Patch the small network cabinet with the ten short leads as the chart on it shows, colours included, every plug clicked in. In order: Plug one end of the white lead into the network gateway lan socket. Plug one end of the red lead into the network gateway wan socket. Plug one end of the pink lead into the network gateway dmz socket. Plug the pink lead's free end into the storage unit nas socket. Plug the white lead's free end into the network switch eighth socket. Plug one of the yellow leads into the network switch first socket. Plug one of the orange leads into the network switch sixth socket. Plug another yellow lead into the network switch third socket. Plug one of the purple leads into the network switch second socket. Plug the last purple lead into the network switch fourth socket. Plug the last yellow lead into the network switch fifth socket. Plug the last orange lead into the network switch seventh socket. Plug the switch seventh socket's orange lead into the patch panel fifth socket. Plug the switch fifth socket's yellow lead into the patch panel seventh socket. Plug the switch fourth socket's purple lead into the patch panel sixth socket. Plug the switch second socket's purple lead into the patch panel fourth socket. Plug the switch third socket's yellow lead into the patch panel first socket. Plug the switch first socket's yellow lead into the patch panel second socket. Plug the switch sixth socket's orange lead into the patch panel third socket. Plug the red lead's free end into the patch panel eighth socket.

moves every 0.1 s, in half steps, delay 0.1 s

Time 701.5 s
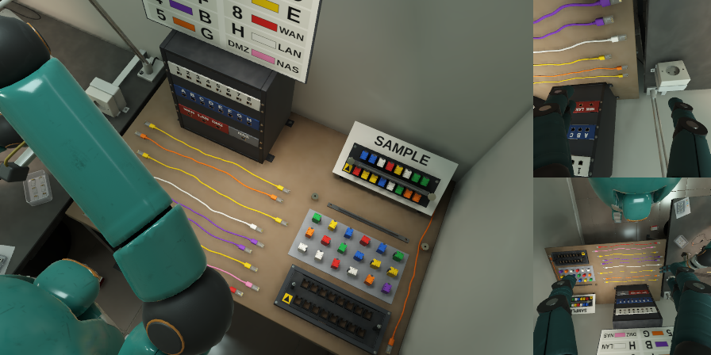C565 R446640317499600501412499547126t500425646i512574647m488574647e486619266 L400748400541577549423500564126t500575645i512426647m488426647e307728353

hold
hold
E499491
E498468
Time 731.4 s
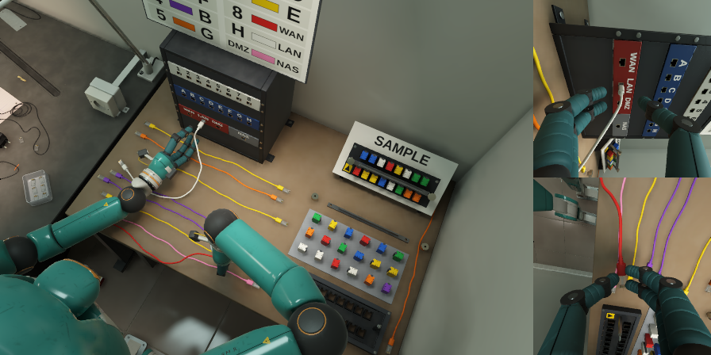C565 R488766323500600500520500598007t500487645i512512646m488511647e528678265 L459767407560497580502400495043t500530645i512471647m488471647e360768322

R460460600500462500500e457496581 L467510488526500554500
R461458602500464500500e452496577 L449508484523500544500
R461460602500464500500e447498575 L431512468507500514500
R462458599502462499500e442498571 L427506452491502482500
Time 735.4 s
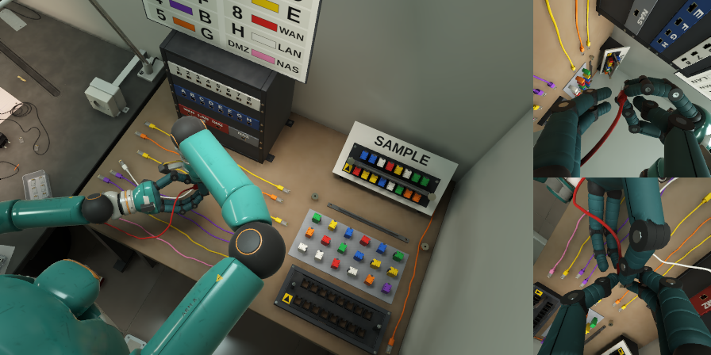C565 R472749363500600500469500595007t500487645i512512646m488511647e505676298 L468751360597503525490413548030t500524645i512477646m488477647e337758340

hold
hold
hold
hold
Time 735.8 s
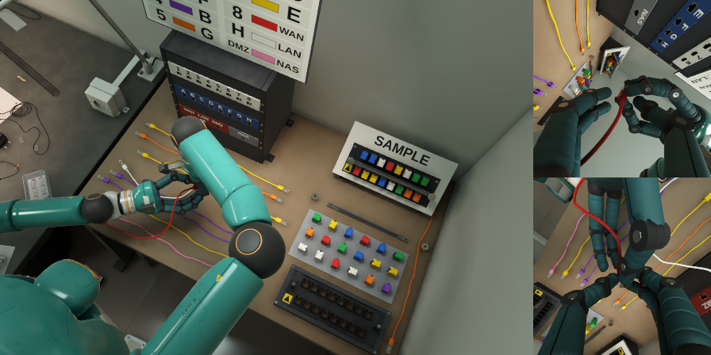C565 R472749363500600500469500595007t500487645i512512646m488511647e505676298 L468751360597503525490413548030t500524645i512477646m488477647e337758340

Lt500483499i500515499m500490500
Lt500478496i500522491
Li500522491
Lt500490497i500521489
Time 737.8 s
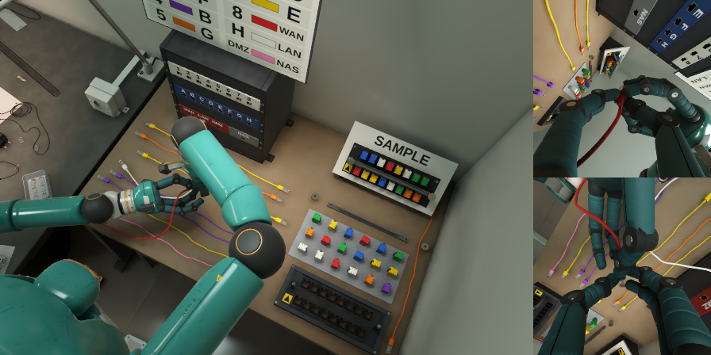C565 R472749363500600500469500595007t500488645i512512646m488511647e505676298 L468751361597502525490413548012t500508645i512490643m488467647e337758340

hold
hold
hold
hold
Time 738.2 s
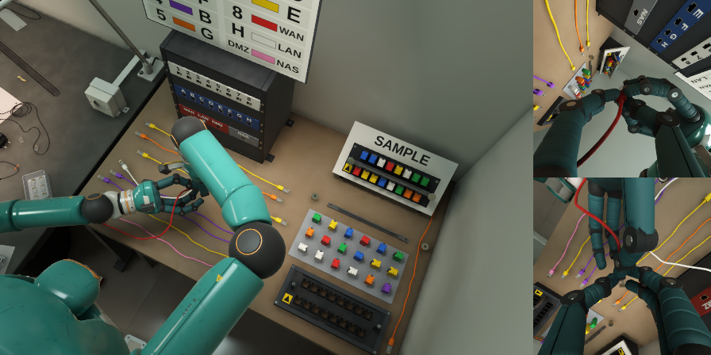C565 R472749363500600500469500595007t500488645i512512646m488511647e505676298 L468751361597502525490413548012t500508645i512490643m488467647e337758340

Rt500507497i500496499m500495498
Rt500502499i500499499m500499499
Rt500499500i500501500m500501500
Rt500498500i500502500m500502500
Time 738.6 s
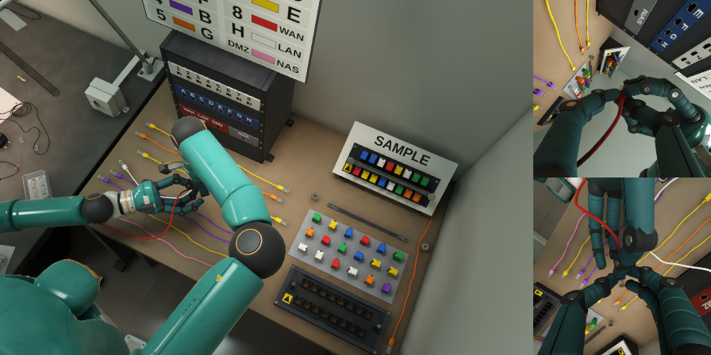C565 R472749363500600500469500595009t500486646i512512646m488512647e505676298 L468751360597502525490413548012t500508645i512489643m488467647e337758340

Rt500497500i500504500m500503500
Rt500496500i500505500m500505500
Rt500491500i500509500m500510500
Ri500508500
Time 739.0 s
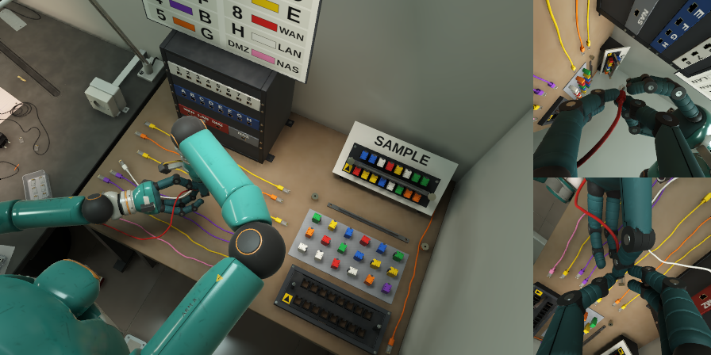C565 R472749363500600500469500595019t500481646i512518646m488517647e505676298 L468751360597503525490413548012t500507645i512489643m488467647e337758340

hold
hold
hold
hold
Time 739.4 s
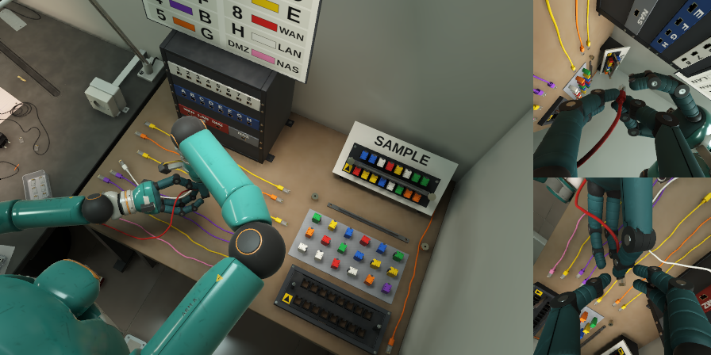C565 R472749363500600500469500595030t500476646i512523646m488523647e505676298 L468751360597503525490413548012t500507645i512489643m488467647e337758340

R500492500
R502462499
R512438493500502500500
R543454470500512500500
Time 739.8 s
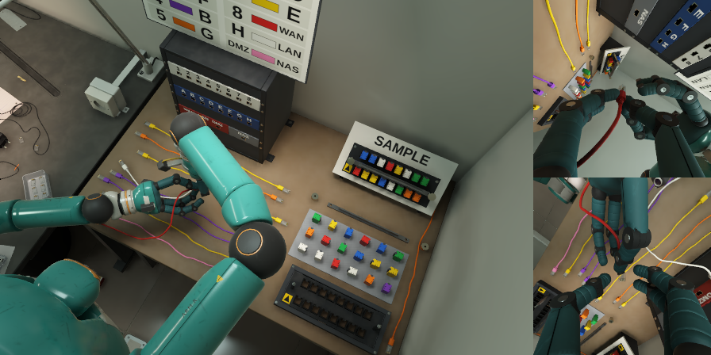C565 R473742363500600500470500595030t500476646i512523647m488523647e506673296 L468751360597503525490413548012t500507645i512489643m488467647e337758340

R570488445500522500500 L496504505498498501500
R579518427500528500500e561494427 L483512527496490505500
R568534419498532501500e557498423 L464516553494480505500
R554546413498534501500e552504423 L449522570492474506500
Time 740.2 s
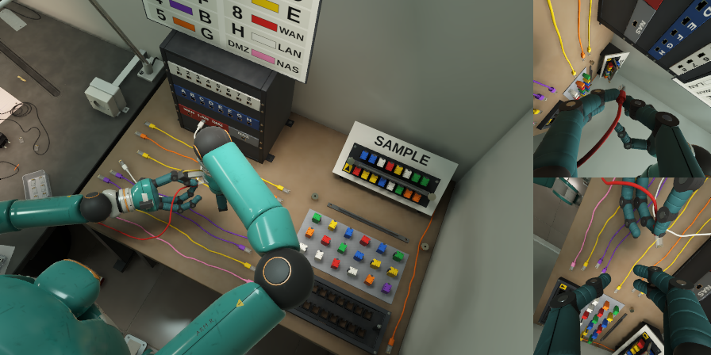C565 R488743348500600500490500599031t500476646i512523647m488523647e518671281 L464753367595506532488414550012t500507645i512489643m488467647e334758339

R546556408500536500500 L440526579489472508500
R544558407500536500500 L440526584489470508500e476506484
R543554410500534500500 L442524583490468507500
R542556408498534501500 L444528582489468508500
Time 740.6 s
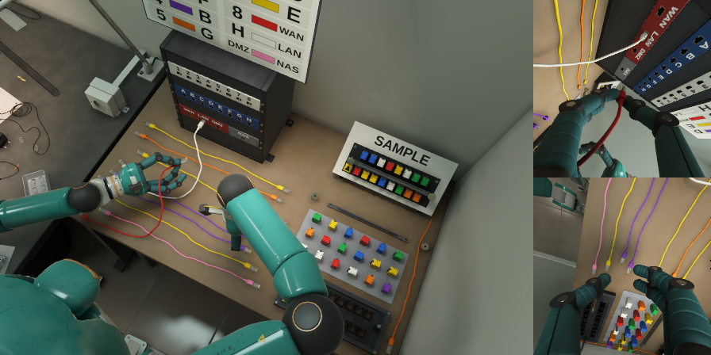C565 R497754330500600501513499599031t500476646i512523647m488523647e526673268 L452758383586513549483417553012t500507645i512489643m488467647e330759337

R542558408498534501500 L451524582489470510500
R541558411500534500500 L486516589491472509500
R537562420500532500500 L522508588492474506500
R523568449500524500500 L538502577496484505500
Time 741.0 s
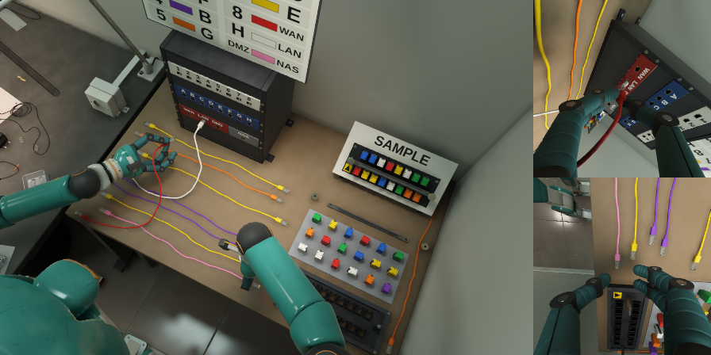C565 R507769309500600501541499591031t500476646i512523647m488523647e532677247 L446763404571523566475420555012t500507645i512489643m488467647e335758339

R508566480498514501500e503522505 L540500563
R501540497 L531500547
L520500530
R500500500 L511500512
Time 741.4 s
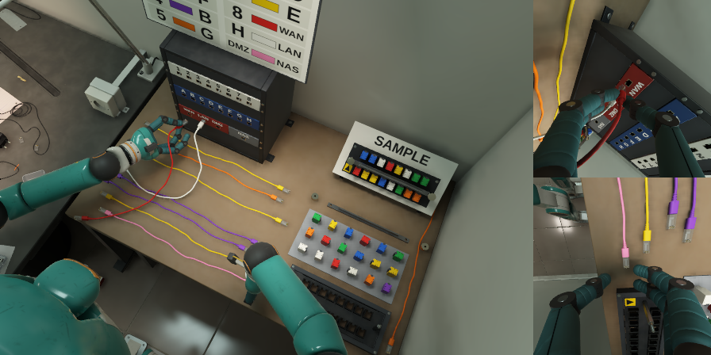C565 R508778306499600500547500588031t500476646i512523647m488523647e533680247 L453763414570525567475420555012t500507645i512489643m488467647e343755344

L504500503
hold
hold
hold
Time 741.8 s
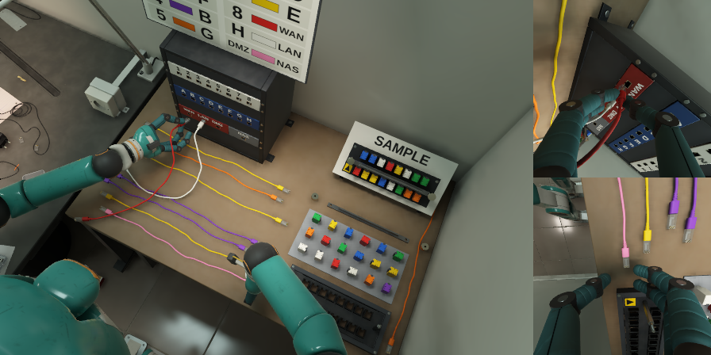C565 R508778306499600500546500589031t500476646i512523647m488523647e533680248 L453763415570525567475420555012t500507645i512489643m488467647e345754345

hold
R499498498
hold
hold
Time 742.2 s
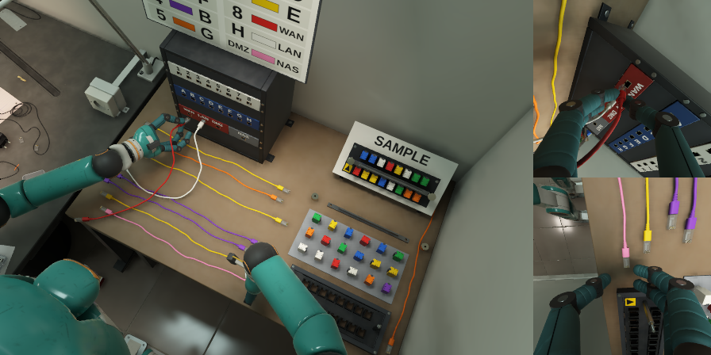C565 R508778306499600500546500589031t500476646i512523647m488523647e533680247 L453763415570525567475420555012t500507645i512489643m488467647e345754345

R501502502t500502500i500499500m500499500
R494516510500496500500t500502499 L501500506501504502500
R488534515500494500500t500506498i500497499m500496499 L502498512503506505500
R490544515500494500500t500501500i500499500m500499500 L503498514
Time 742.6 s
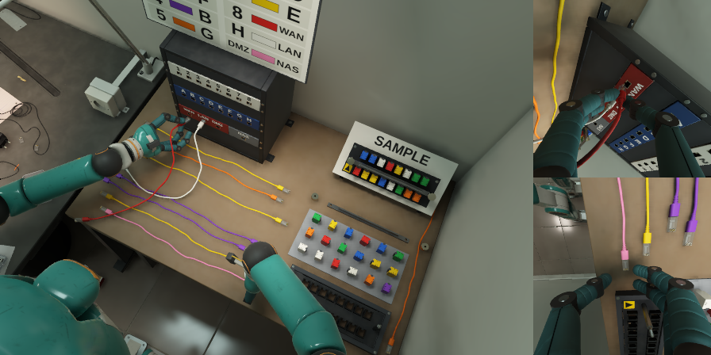C565 R507781308499600500544500590027t500478645i512522646m488522647e533683251 L454763416571525566478419555012t500507645i512489643m488467647e344752347

R496544509t500504499i500498499m500497499 L503500510
R498534501t500501501i500498501m500498501 L500498504
R500522500t500501500i500499500m500499500 L496494505
R498512501t500504499i500496499m500496499 L494494505
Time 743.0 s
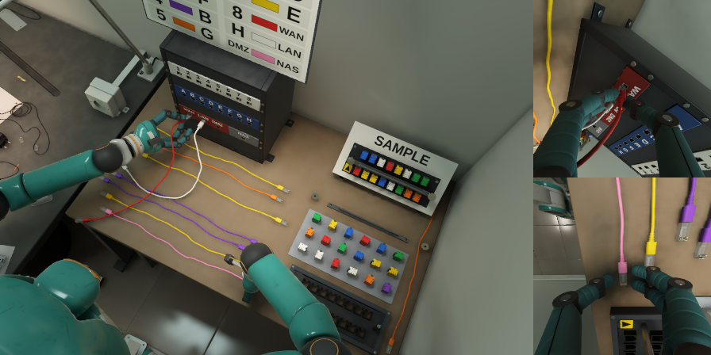C565 R506788309499600500543500590022t500481645i512521646m488520647e532687254 L454763418571525566478419555012t500507645i512489643m488467647e344751348

Rt500501500i500499500m500499500 L496496505
R499504498500500500500t500504499i500498500m500497500 L501500502508492494500
Rt500506498i500496499m500495499 L506502499516484487500e542560433
Rt500508498i500494499m500494499 L511504499519480485500
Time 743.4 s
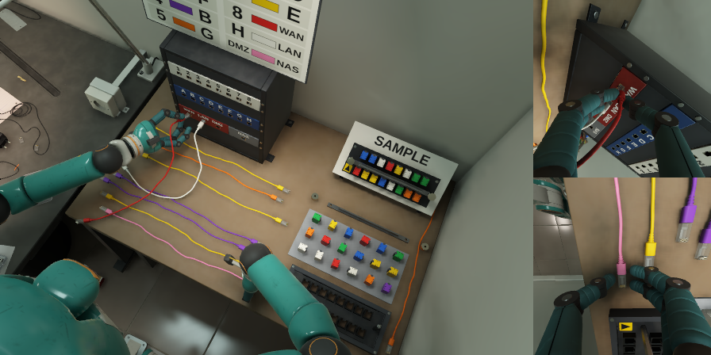C565 R506789309500600500543500590017t500483644i512518646m488517646e532687254 L453763419569521569474418551012t500506645i512488644m488467647e345753347

Rt500496501i500501501m500502501 L511504499522478486500
Rt500493502i500503502 L511502499522478486500
Rt500492502i500504502m500506502 L511496503520480487500e608528391
Rt500495502i500505502m500506502 L510502502516484492500
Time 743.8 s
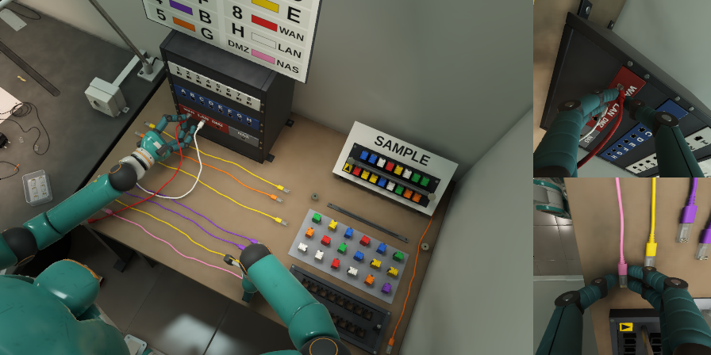C565 R506789309500600500543500590017t500482644i512516646m488516646e532687254 L455764418557502582458415532012t500506645i512487643m488467647e366767321

Rt500496502 L507504501
Ri500505502m500505502
Rt500497501
hold
